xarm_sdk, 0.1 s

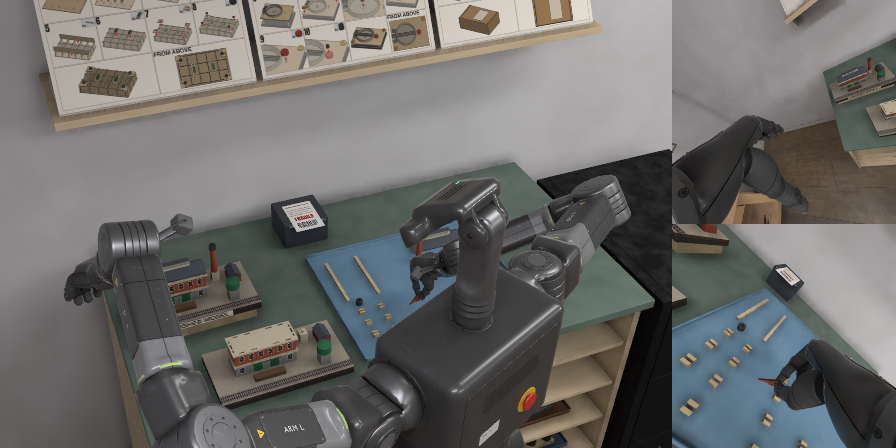R 381 -379 62, 5 -1 -100, 96 -27 5, 0, tips 15 39 124, 18 52 125, 7 45 63, -10 42 57, -21 39 53. L 380 394 502, 0 0 -100, -100 0 0, 96, tips 15 12 123, 21 -106 124, 4 -106 125, -13 -107 122, -28 -104 102. Base. Camera -587 888 1454, 56 -57 -60, -71 -71 1
right.set_servo_cartesian([381.4, -379.4, 62.0, 176.9, -0.3, 74.2])
right.set_gripper_position(0)
right.move_thumb(15.3, 39.5, 123.6)
right.move_index(17.8, 52.3, 124.8)
right.move_middle(6.5, 44.9, 63.0)
right.move_ring(-10.3, 41.6, 56.9)
right.move_little(-20.7, 39.4, 52.9)
left.set_servo_cartesian([380.4, 394.3, 501.6, 179.9, -0.1, -90.0])
left.set_gripper_position(850)
left.move_thumb(15.0, 12.0, 123.1)
left.move_index(21.1, -105.6, 124.2)
left.move_middle(4.0, -106.2, 125.3)
left.move_ring(-12.5, -106.9, 121.5)
left.move_little(-28.1, -104.4, 102.2)
base.move(0.0, 0.0, 0.0)

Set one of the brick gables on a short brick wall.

right.set_servo_cartesian([398.7, -326.6, 75.2, 176.3, -0.4, 86.6])
right.move_thumb(17.0, 49.5, 120.4)
right.move_index(18.6, 41.4, 120.0)
right.move_middle(6.5, 45.0, 62.9)
right.move_ring(-10.6, 41.9, 56.3)
right.move_little(-20.3, 40.0, 52.9)
left.set_servo_cartesian([380.6, 394.4, 501.5, 179.8, -0.1, -90.0])
